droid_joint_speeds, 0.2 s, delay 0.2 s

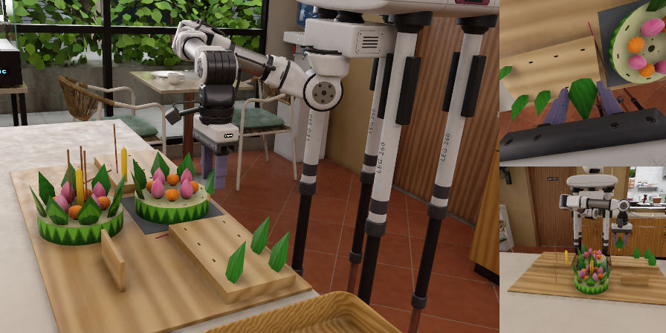R joints 31 107 -87 108 -73 87 79, 662 199 145, 0 -1 -100, -2 -100 1, 48. Torso joints 629. Base. Camera 1108 1036 517, -50 -79 -34, -85 52 6

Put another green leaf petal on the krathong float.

[0.81, -0.05, 0.18, 0.55, 0.02, 0.01, -0.24, 0.66, -0.001, 0.000, 0.000, 0.00]
